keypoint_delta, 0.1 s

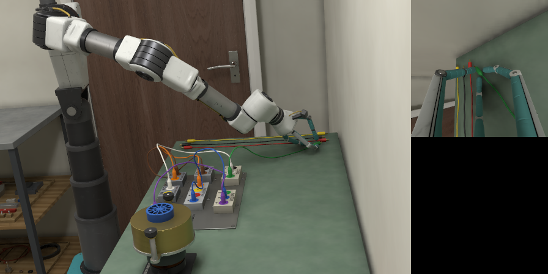R 296 649 1787, 62 64 45, -52 76 -38, 21, tips 0 -17 199, 15 7 199, -15 7 199. Base. Camera 664, -3 31 95, 99 11 0

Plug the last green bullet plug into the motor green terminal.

R501496503502498501497505497t500500500i499506501m501507501 B500500500
